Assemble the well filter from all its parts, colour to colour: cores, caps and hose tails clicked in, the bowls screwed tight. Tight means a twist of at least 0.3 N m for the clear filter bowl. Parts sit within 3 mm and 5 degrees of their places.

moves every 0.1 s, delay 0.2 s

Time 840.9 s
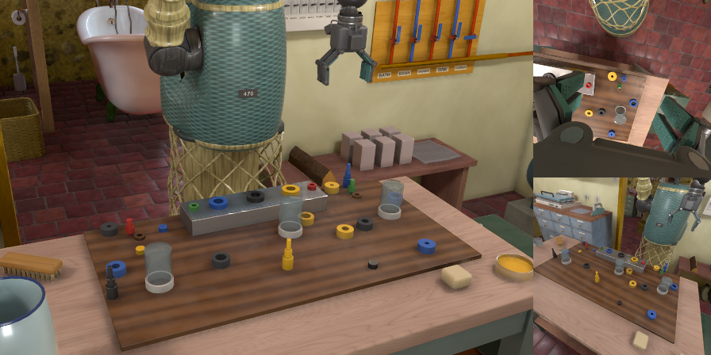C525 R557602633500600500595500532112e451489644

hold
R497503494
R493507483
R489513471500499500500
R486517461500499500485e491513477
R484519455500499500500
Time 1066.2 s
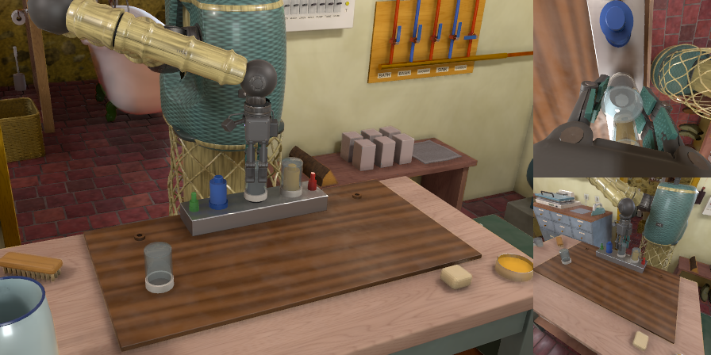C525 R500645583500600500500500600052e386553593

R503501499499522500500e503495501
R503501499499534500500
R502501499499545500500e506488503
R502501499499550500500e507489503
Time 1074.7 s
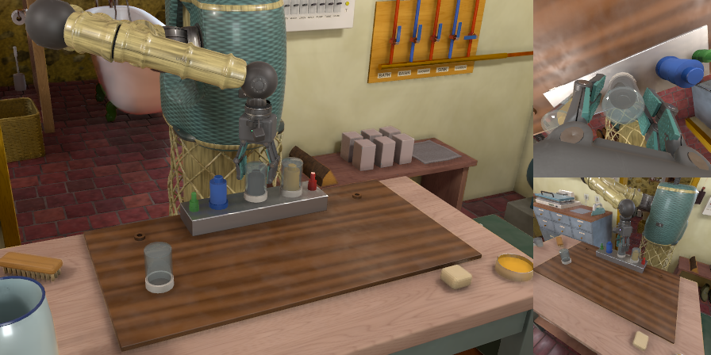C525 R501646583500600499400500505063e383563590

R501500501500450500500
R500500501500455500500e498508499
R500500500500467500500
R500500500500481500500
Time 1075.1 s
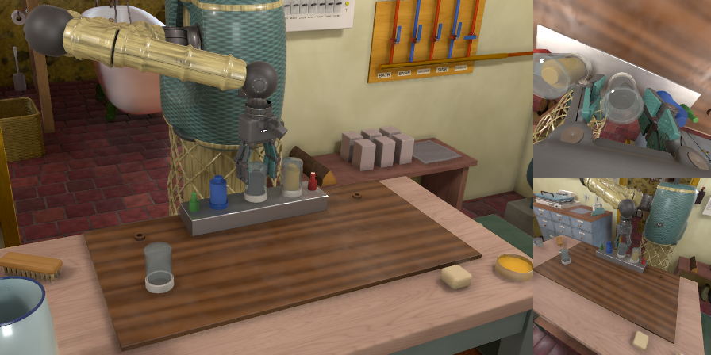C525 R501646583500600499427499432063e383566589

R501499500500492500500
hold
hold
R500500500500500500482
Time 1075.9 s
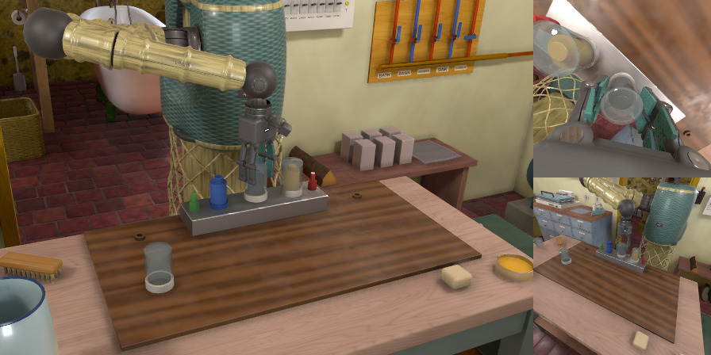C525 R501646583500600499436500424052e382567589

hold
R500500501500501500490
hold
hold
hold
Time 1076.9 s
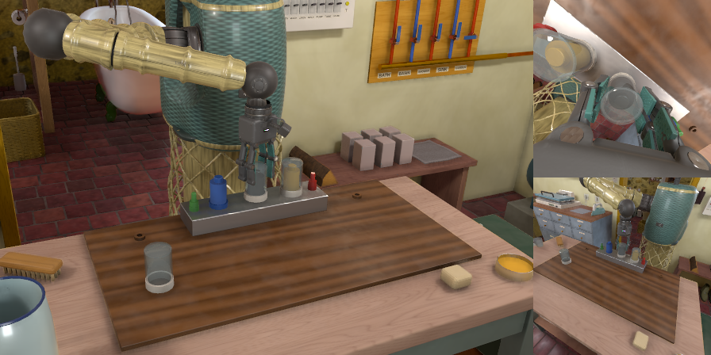C525 R501646582500600499417500444052e382567589

R501501501500550500500e501491502
R501501501500550500500e502494501
R501501501500550500500
R502501501500551500500e502490502
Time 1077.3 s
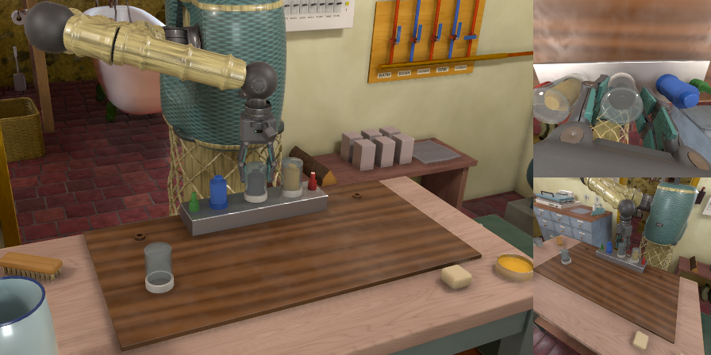C525 R501646582500600499400500507052e383563590

R502501501500551500500e502494501
R502501501499550499500
R503501500499550499500e504490502
R503501500499550500500
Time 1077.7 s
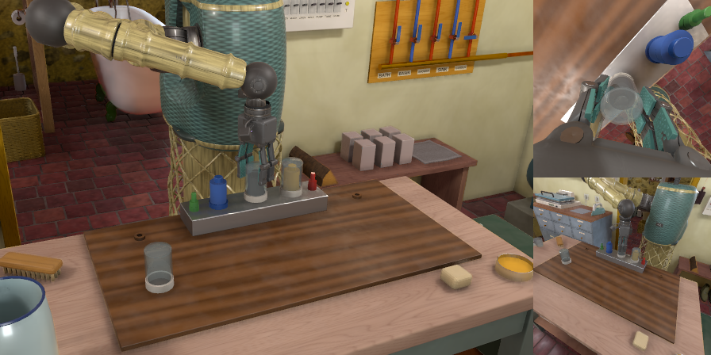C525 R500646583500600500434500575052e384559591

R503501500499550499500e504489503
R503501499499551499500e504490503
R503501499499551500500e505490502
R503501499499550500500
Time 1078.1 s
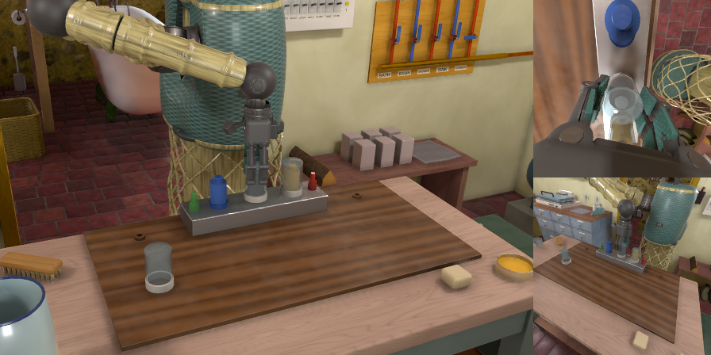C525 R500646583500600500515500599052e385554592

R503501498499551500500e506487503
R503501498499551500500
R503501498499547500500e507488503
R503501498499535500500
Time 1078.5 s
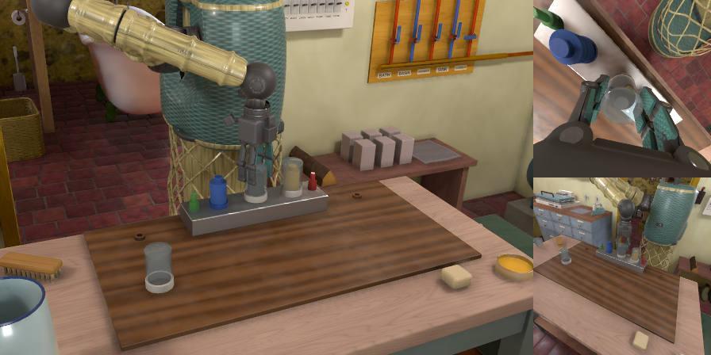C525 R500646583500600500574500567052e388549594

R503501497499522500511
R503501497499510500500
hold
hold
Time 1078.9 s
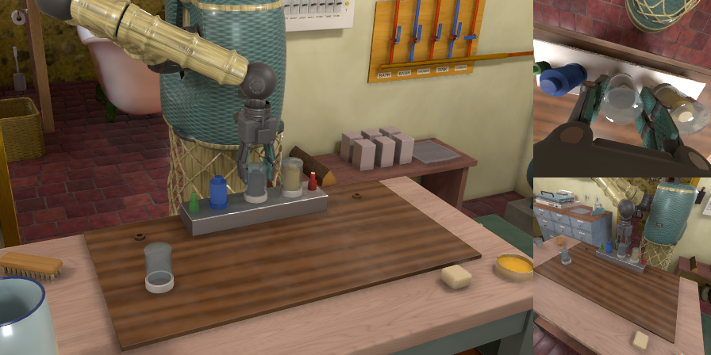C525 R501647583500600500594500535063e389546595

R499499501499496500500
R500499501499485500500e497506498
R501499500500472500500
R500500500500460501500e496512496
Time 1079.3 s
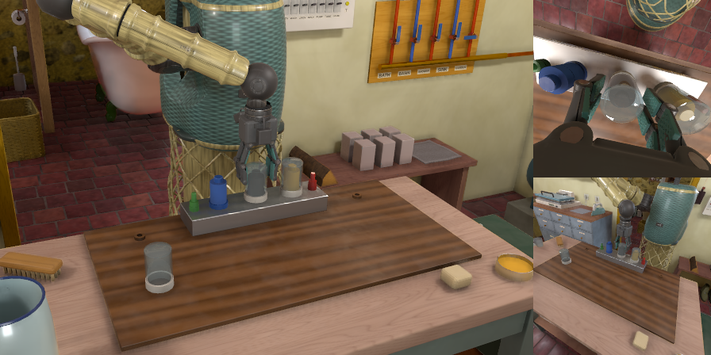C525 R501647583500600499587500550063e389547595

R500500501500453501500
R500501501500451500500e496514496
R500500500500450500500
R500500500500449500500e496512497
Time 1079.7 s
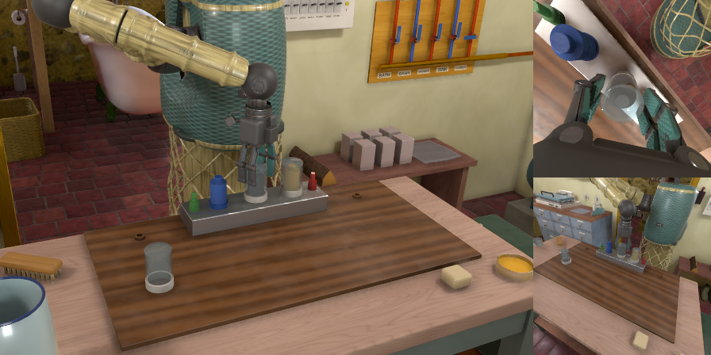C525 R501647583500600499533501594063e387552593

R501499500500449500500e497514496
R500501500500450501500
R500500500500450501500e497511497
R500500501500450500500
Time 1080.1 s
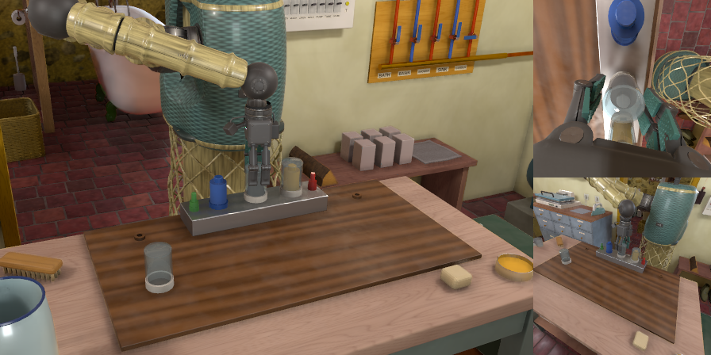C525 R501647582500600499457501590063e385557592

R500500500500450500500e496511498
R500500500500450500500
R501500501500450500500e499511497
R501500501500449501500
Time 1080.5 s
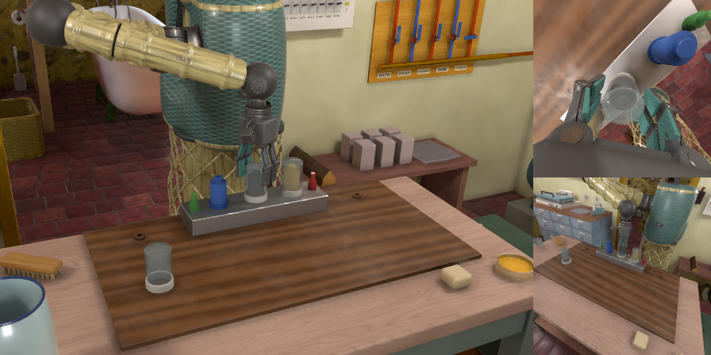C525 R501647582500600499410501543063e384561591

R500500500500449501500e499510497
R500500500500450500500
R500500500500450500500e497508499
R501499500500456500500
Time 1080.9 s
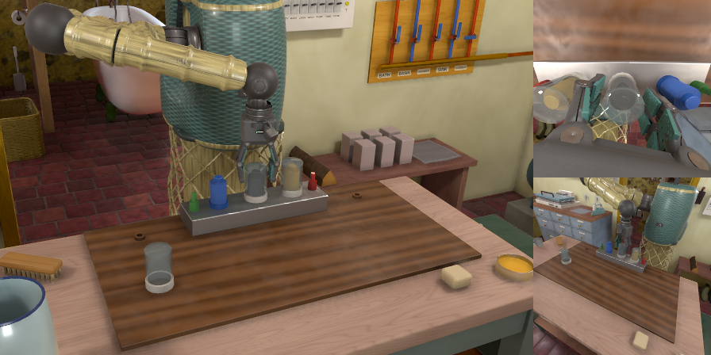C525 R501647582500600499409500458063e383565589

R501500501500468500500e499506499
R500500500500480500500
hold
R500500500500498500500
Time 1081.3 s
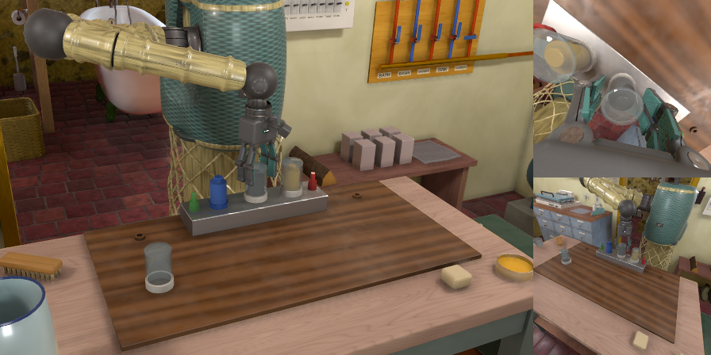C525 R501647583500600499434499425063e382568589

R501500501500500500482
hold
hold
hold
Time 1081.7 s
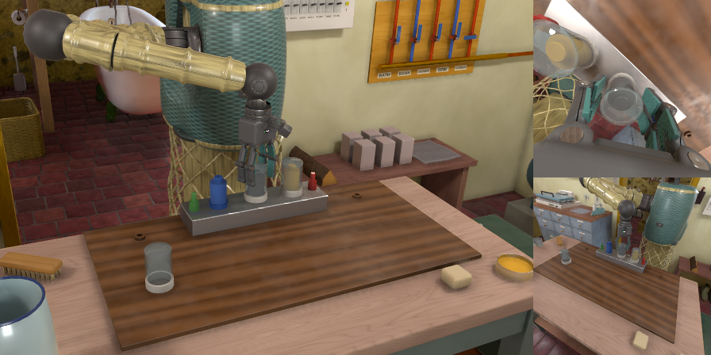C525 R501647583500600499435499424053e382568589

hold
hold
R500500500500513500490
R500501500500527500500e501498500
R500502501500538500500
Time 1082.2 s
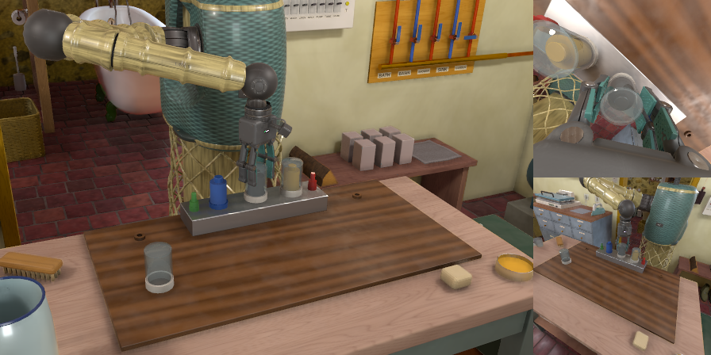C525 R501647582500600499425499434052e382567589

R501502501500546500500e501493501
R501503501500549500500
R501503501500550500500e502494501
R501503501500550500500
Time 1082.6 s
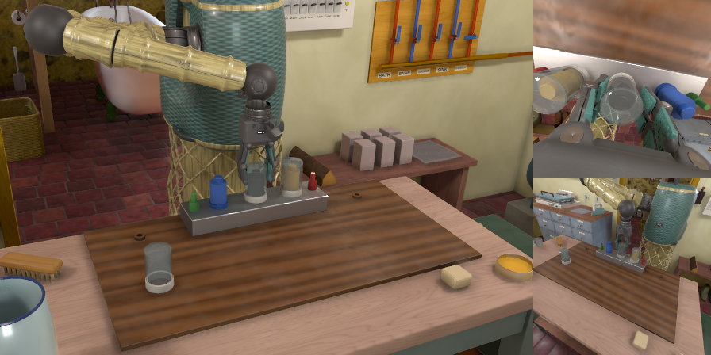C525 R501647582500600499401500488052e383564590

R502503501500550499500e503494501
R502503501500550499500
R502503500500550499500e504494501
R503503500500550499500
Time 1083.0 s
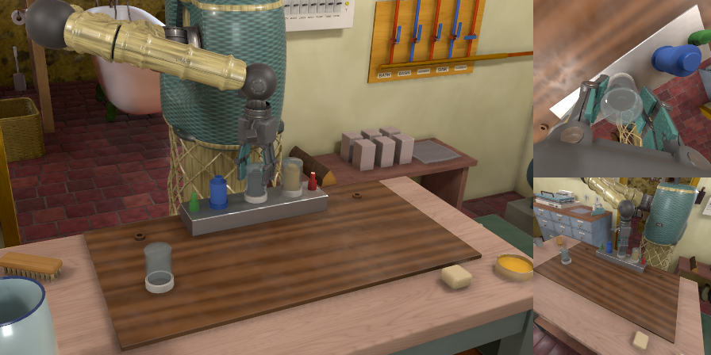C525 R500647583499600499426500568052e384560591

R503503500499550499500e503491502
R503503500499550499500e503492502
R503503499499551499500e504492502
R503503499499551499500
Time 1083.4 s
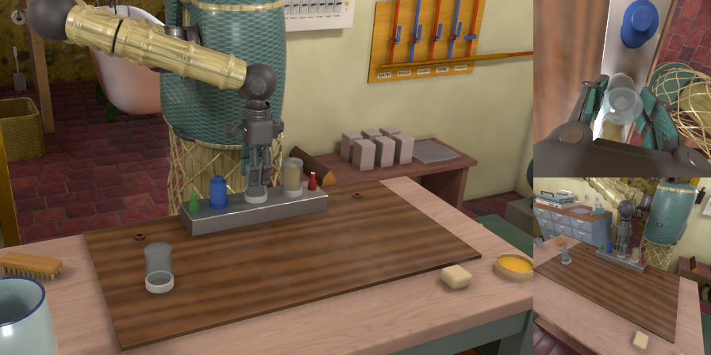C525 R500647583499600500494500600052e385556592

R503503499499550499500e505490502
R503503498499550500500e506492501
R503503498499550500500
R503503498499550500500e507487503
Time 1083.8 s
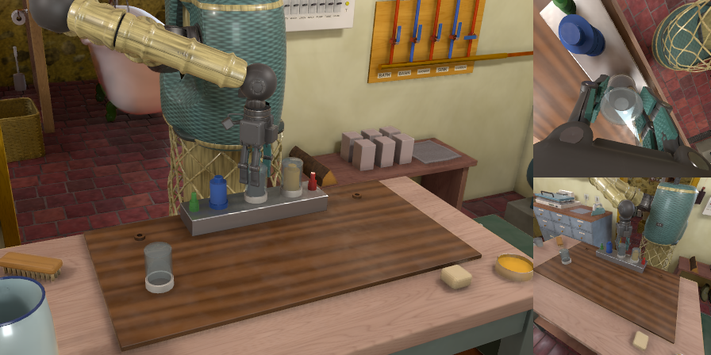C525 R500647583500600500566500576052e387552593

R503503497499550500500e506488503
R503503497499551500500e508487503
R502503497499550500500e509486504
R502503497499548500500e509486504
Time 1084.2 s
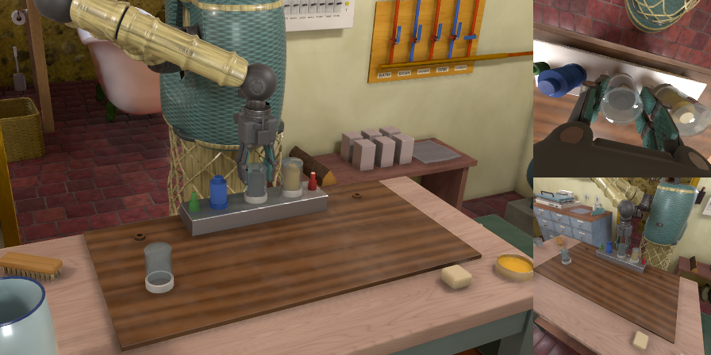C525 R501647583500600500598500518052e389546595

R502503498499546500500e509487504
R501503498499542500500
R501503498499537500500e509488504
R501503498499532501500
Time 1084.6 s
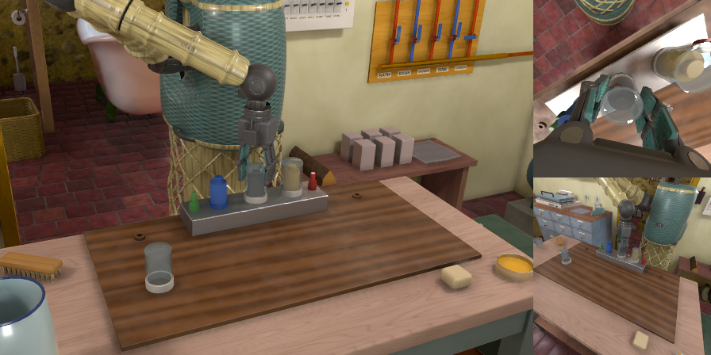C525 R501647583500600500583500445052e392540597

R501503498499527501500e508491502
R501503498499521501500
R501503498499517501500
R501503498499514501500
